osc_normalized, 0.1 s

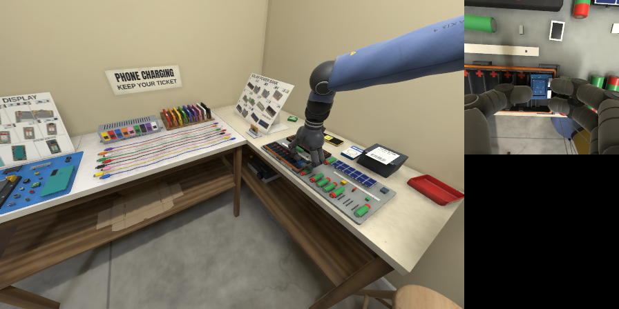R 740 -51 30, 2 -3 -100, -63 -78 1, 23, tips 0 -24 158, 15 21 159, -15 21 160. Camera 136 28 475, 74 31 -60, 38 -92 -1

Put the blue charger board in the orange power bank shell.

[0.002, 0.001, -0.005, 0.000, 0.000, -0.001, 0.89, 0.000, 0.000, 0.000, 0.000, 0.000, 0.000, 0.000, 0.006, 0.003]
